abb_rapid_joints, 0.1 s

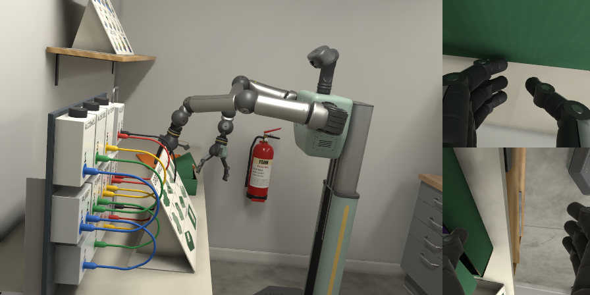R joints 104 24 -118 110 -51 -4 -11, 505 -33 920, 16 22 -96, -98 -8 -18, 117, tips 0 -69 145, 23 66 146, 0 66 147, -23 66 147. L joints 97 -8 -126 38 -59 22 62, 750 13 953, 28 -4 -96, -11 99 -7, 21, tips 0 20 145, 23 -19 147, 0 -18 146, -23 -18 147. Torso joints 760. Base. Camera 612 1803 1451, -7 -98 -21, -99 4 13
T_ROB_R: MoveAbsJ [103.8,23.7,-118.4,110.2,-50.8,-3.8,-11.2], vmax, fine, tool0;
T_ROB_R: g_MoveTo 117.0;
T_ROB_R: Set_thumb [0.0,-69.0,144.5];
T_ROB_R: Set_index [23.0,65.9,146.4];
T_ROB_R: Set_middle [0.0,65.8,147.1];
T_ROB_R: Set_ring [-23.0,66.2,146.6];
T_ROB_L: MoveAbsJ [97.2,-8.2,-125.8,37.7,-58.5,21.6,62.0], vmax, fine, tool0;
T_ROB_L: g_MoveTo 20.5;
T_ROB_L: Set_thumb [0.0,20.3,145.3];
T_ROB_L: Set_index [23.0,-19.1,147.1];
T_ROB_L: Set_middle [0.0,-17.9,146.4];
T_ROB_L: Set_ring [-23.0,-17.8,146.8];
Set_torso [760.2];
Set_base [0.0,0.0,0.0];

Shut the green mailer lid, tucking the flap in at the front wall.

T_ROB_R: MoveAbsJ [105.0,23.1,-117.2,106.0,-52.2,2.8,-13.3], vmax, fine, tool0;
T_ROB_R: g_MoveTo 122.7;
T_ROB_R: Set_thumb [0.0,-74.9,142.3];
T_ROB_R: Set_index [23.0,65.5,146.3];
T_ROB_R: Set_middle [0.0,66.0,147.0];
T_ROB_R: Set_ring [-23.0,65.7,146.3];
T_ROB_L: MoveAbsJ [96.4,-8.8,-126.6,37.3,-58.6,21.3,61.8], vmax, fine, tool0;
T_ROB_L: Set_thumb [0.0,20.7,145.2];
T_ROB_L: Set_index [23.0,-16.0,147.1];
T_ROB_L: Set_middle [0.0,-17.3,146.4];
T_ROB_L: Set_ring [-23.0,-17.8,146.9];
Set_base [-0.3,0.0,0.0];
